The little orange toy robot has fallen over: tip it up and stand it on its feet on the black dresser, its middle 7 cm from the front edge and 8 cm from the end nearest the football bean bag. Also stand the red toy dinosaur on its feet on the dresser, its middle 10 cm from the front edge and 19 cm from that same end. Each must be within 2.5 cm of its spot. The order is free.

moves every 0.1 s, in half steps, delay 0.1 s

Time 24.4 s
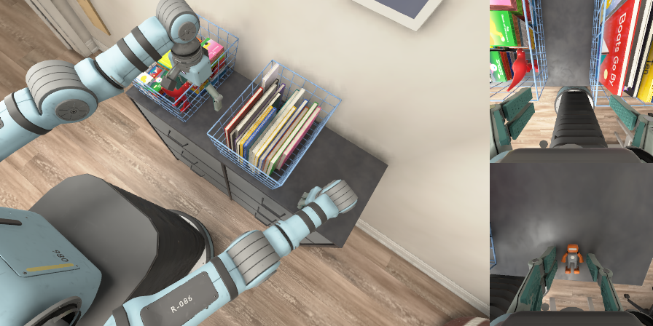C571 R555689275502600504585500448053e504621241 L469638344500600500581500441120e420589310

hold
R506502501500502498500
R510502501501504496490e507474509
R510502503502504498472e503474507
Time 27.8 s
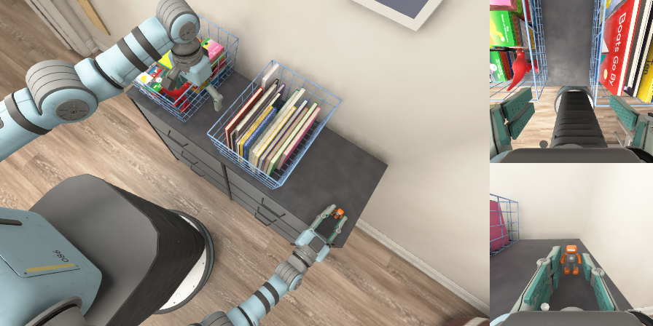C571 R571684268568502574574499432035e486656197 L469638344500600500581500441120e420589310

hold
R500502500500500500500
hold
hold
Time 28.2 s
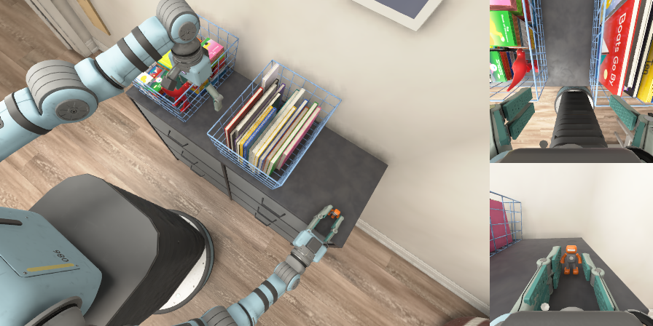C571 R570686268567501574574501433035e486657199 L469638344500600500581500441120e420589310

R498500500
R498502500
R498504500498498498500
R498504500
R500506498
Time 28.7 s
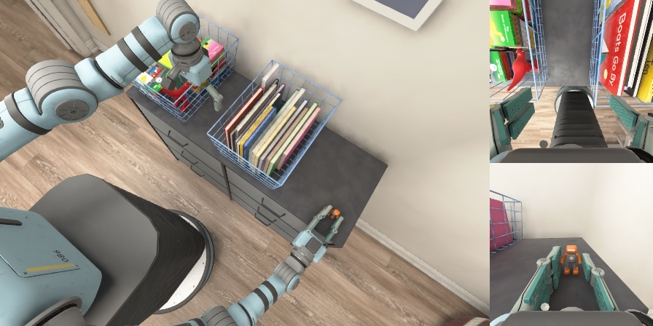C571 R570687268566501575575500434035e486657200 L469638344500600500581500441120e420589310

R500506500
R500500500
hold
hold
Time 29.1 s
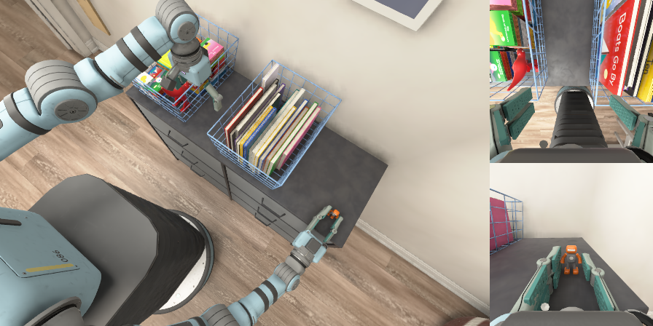C571 R570687268566501575575500434035e486657200 L469638344500600500581500441120e420589310

hold
hold
hold
R500500500500500500520
hold
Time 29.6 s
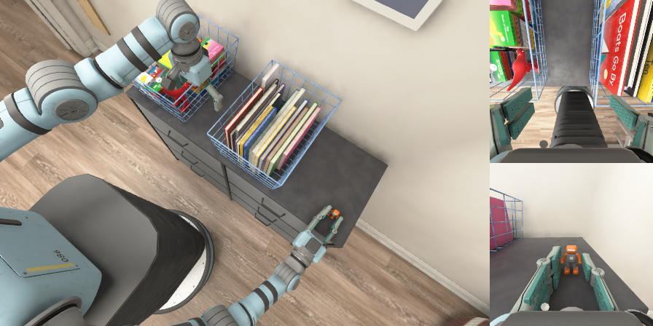C571 R570687268566501575575499434035e486657200 L469638344500600500581500441120e420589310

hold
hold
R498498498 L500500502500500500460
R497494493 L498500512501500496460e497512506
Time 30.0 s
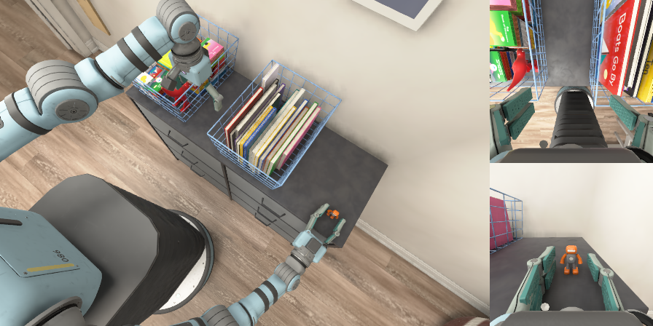C571 R570687268566501575575500434055e486657200 L469638344500600500581500441120e420589310

R494488489 L496502526503500492460e496530514
R488474486498502498500e488500458 L491504547508500489466
R485458494495502495495 L487506563511500483500
R487442520483502491500 L483506572517500480500
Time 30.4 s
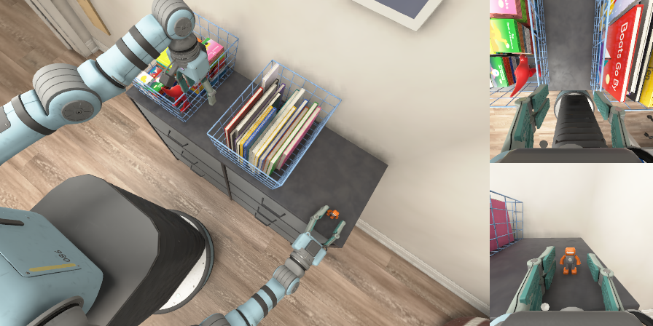C571 R569685266567501575575499433055e484658194 L468638349505600502581498441073e418594312

R490436551472500486500 L479510572521500479500
R493428576462498482500 L476506565525500479500
R495424586458498484500 L471506556529498480500
R494418592456494485500 L463504547531498482500
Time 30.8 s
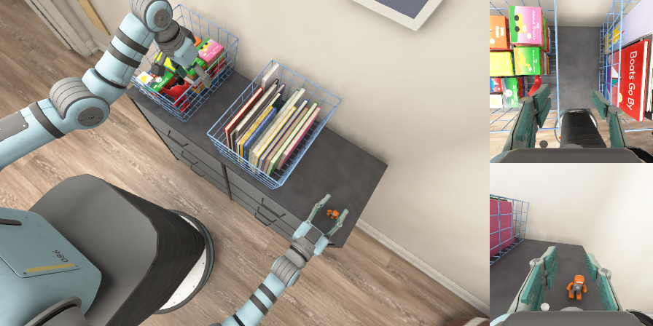C571 R567672275568509573573480435050e485656192 L464639363520597516580494440072e413609316

R491420590457488490500 L454504538529498484500
R487420591461478492500 L446508526526498486500
R480420592460470494500 L439512517526498486500
R471420587462462494500 L436518507522498489500
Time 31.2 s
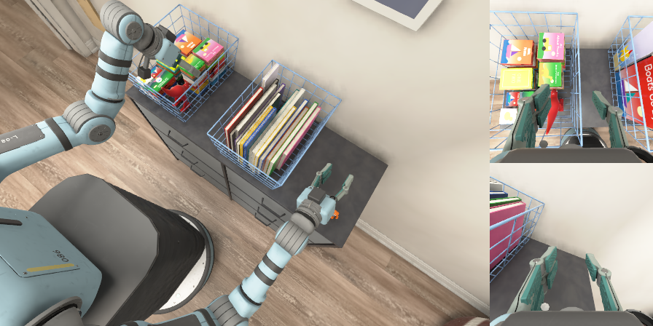C571 R565655295563526573575454451050e491653208 L454640372532588537580496440072e407628315

R459420583462454494500 L436522499519498493500
R446426577464448497500 L450520497512498498500
R433428573465442501500 L466514495506498499500
R419434567469442504500 L482508497
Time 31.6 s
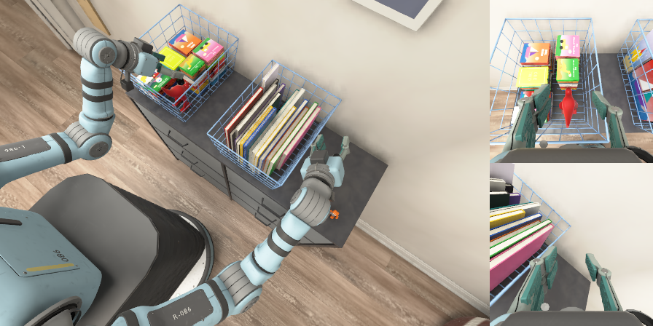C571 R557639312541545579581442491050e498642228 L442643372537579549580500440072e397643311

R410442562473442506500 L496504499500500500500
R402446558476444509500 L500502500
R395450555478446511500
R391456553482448512500
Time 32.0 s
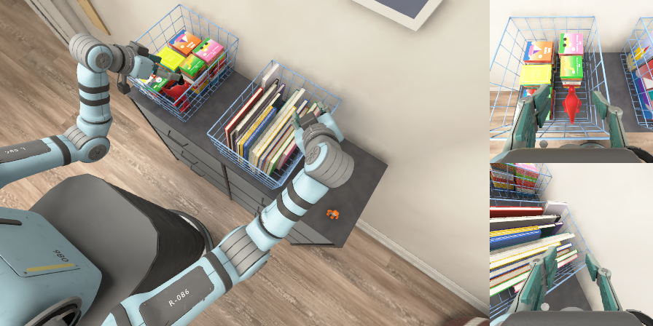C571 R538626325506563578577447536050e500625246 L440645372537578550581500441072e395645310

R389462550486450510500
R390468546489454508500
R395474541491458507500
R419482530493468505500
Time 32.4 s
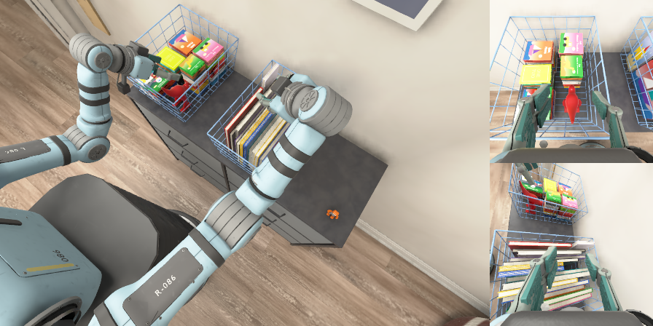C571 R515618336475570567560457567050e494608259 L440645372537578550581500441072e395645310

R445488518497478504500
R473494506499490504500
R492498501500496502500
hold
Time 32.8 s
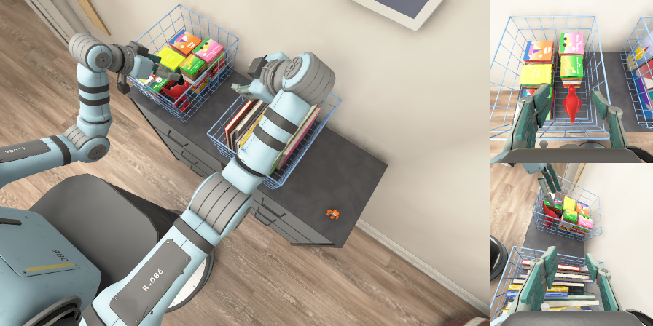C571 R501615340462572559548461578050e490600264 L440645372537578550581500441072e395645310

R502500500
hold
hold
L500514500495500503500
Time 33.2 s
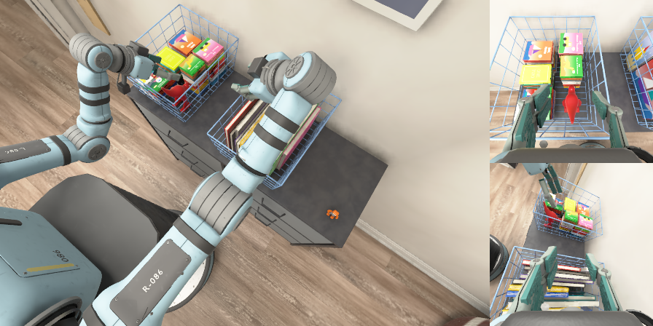C571 R502615340462572558548461579050e490599264 L440645372537578550580500441072e395645310

L502530500491500509500
L502554500484500512500
L502570498480500515500
L502578500477500517500
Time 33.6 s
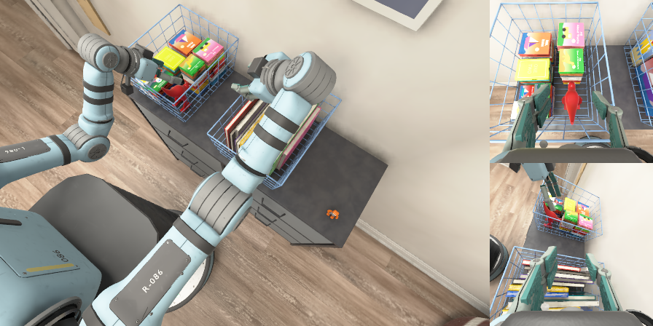C571 R502615340462571559548461579050e490600264 L440651372533583544580500441072e395644311

L502576500479500517500
L502566502484500512500
L501552504489500506500
L501536504495500503500
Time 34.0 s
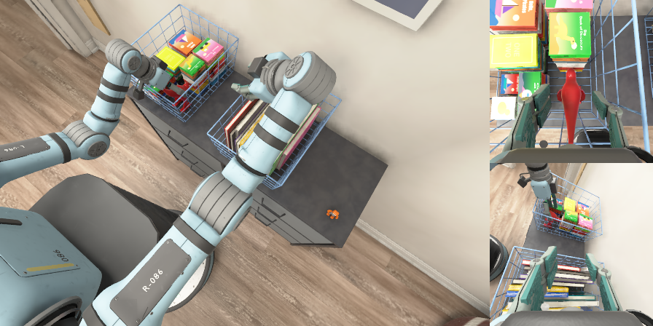C571 R502615341462572559548461579050e490600264 L441667372523592531580500441072e396643312

L501520504
L502508502
hold
hold
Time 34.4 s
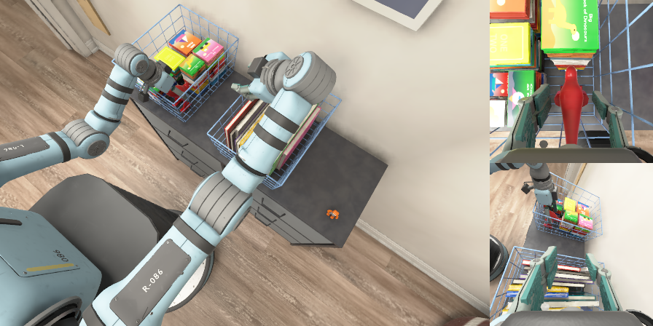C571 R502615340462572559548461579050e490600264 L441672373521593529580500441072e396642312

L500500500500500500464
hold
hold
hold
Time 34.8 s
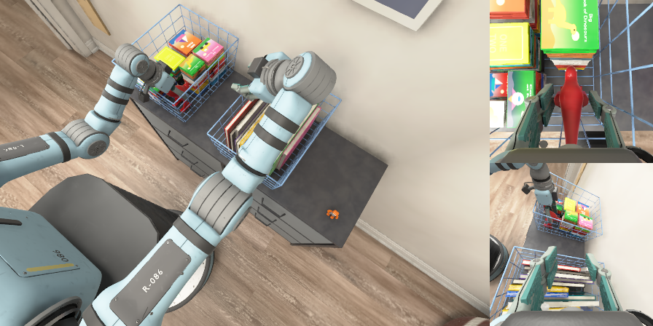C571 R502615340462571559548461579050e490600264 L441673373521593529580500441057e396642312

hold
hold
L498490498
L499476496502500498500
L497458495509500493500
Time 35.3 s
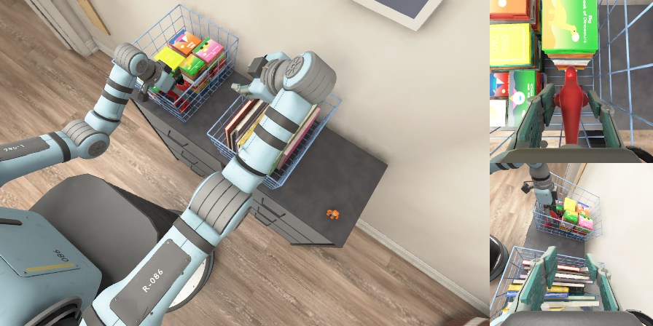C571 R502615341462572559548461579050e490600264 L441671373522593529580500441057e396642312

L495442493516500488500
L495428493520500485500
L495422493525500481500
L498420498528500478500
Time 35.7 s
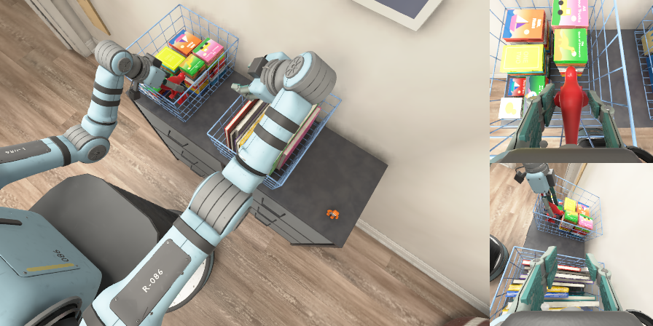C571 R502615340462571558548461579050e490599264 L440658372530586541580500441057e395645310

L504416503530500478500
L514412514530500478500
R500500500 L523410526530502478500
L528414526527506484500
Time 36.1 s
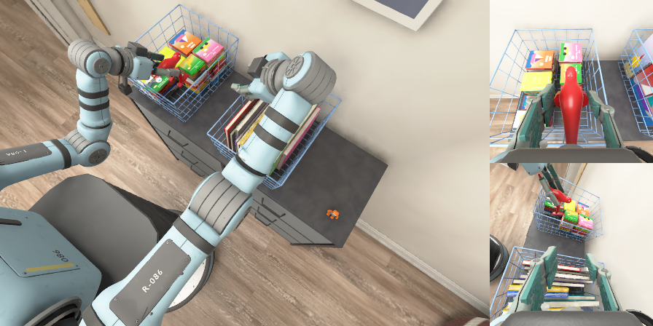C571 R502615340462571559548461579050e490599264 L442640373542570558580500441057e395647308

L533424521522514489500
L541446508518526499500
L543466494515536508500
L545480484512540514500
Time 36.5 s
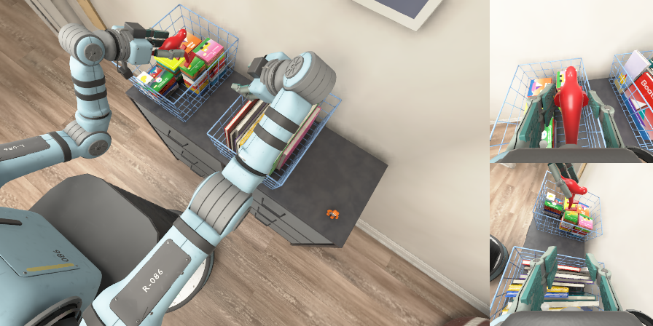C571 R502615341462572559548461579050e490600264 L449627377553559561572507431057e397641312

L545488482510542516500
L543492482508544515500
L541494480508544515500
L539494480510544516500
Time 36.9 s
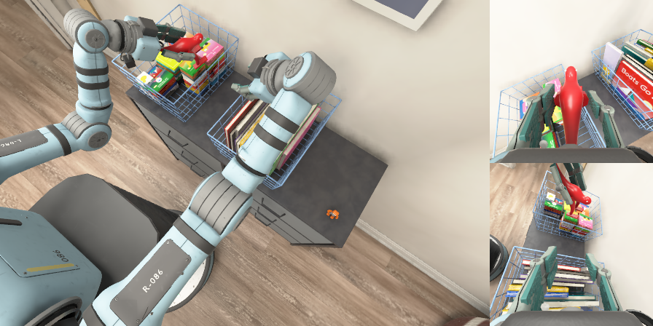C571 R502615340462572559548461579050e490600264 L459624373562563547546519413057e400635315

L538496477510544516500
L536496477510546516500
L534496477510546514500
L534496475510546514500
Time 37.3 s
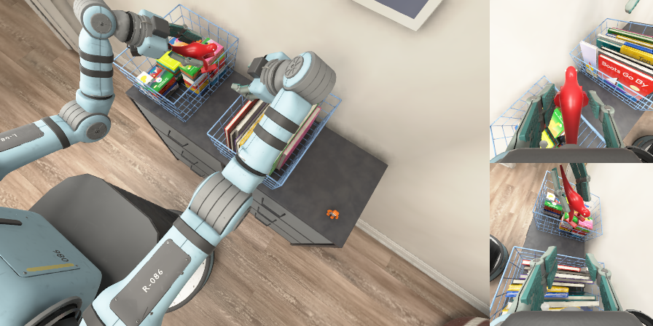C571 R502615341462572559548461579050e490600264 L467623369567568530514529405057e402629318

L532496472508544511500
L528496472508544511500
L528496472510544512500
L526498474510544512500
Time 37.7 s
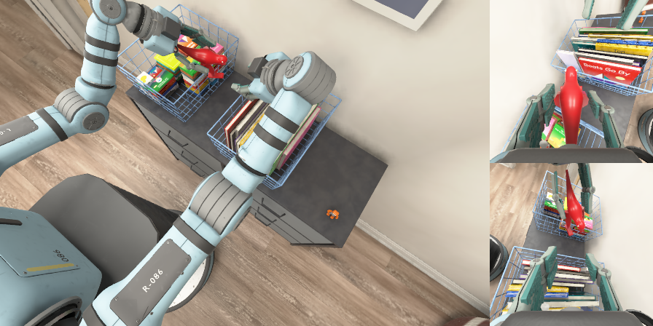C571 R502615341462572559548461579050e490600264 L474623364568573513480535409057e405621320

L522498473509542509500
L515496478507532505500
L508498485506520503500
L503498490502510502500
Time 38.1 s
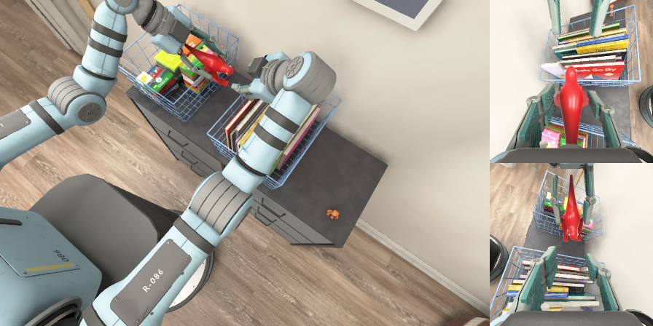C571 R502615341462572559548461579050e490600264 L478622359565576500455539420057e408612321

hold
hold
hold
R493506507
R484512516 L500500500
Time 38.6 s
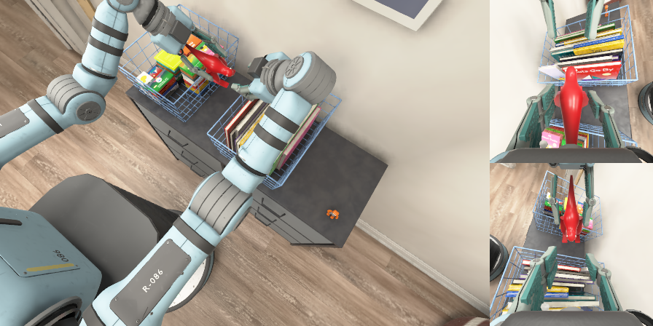C571 R502615341462571559548461579050e490600264 L478622358564577498452538421057e408611321

R472520528
R464526535
R463528535
R467524532
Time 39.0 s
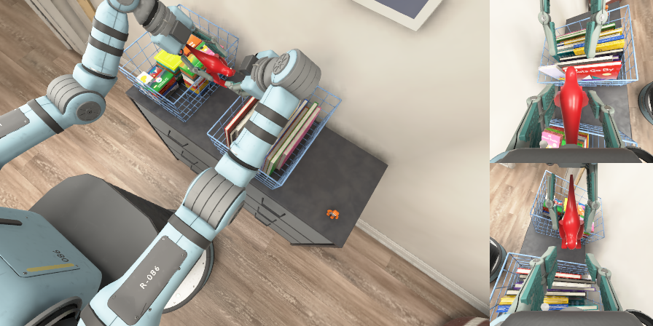C571 R496619346462572558548462579050e487600266 L478622358564577498452538421057e408611321

R479516521
R488508512
hold
hold
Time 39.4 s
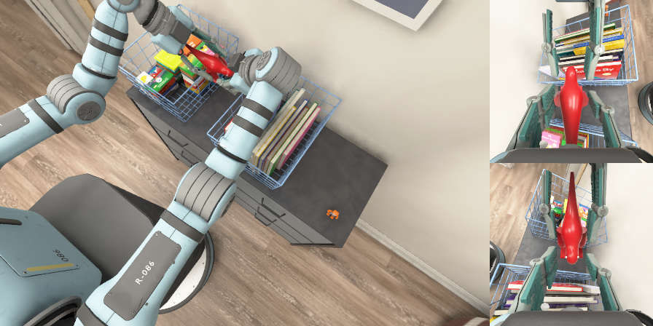C571 R491623351462572558548462579050e483601268 L478622358564577498452538421057e408611321

hold
R500500500
R500500500500500502460
hold
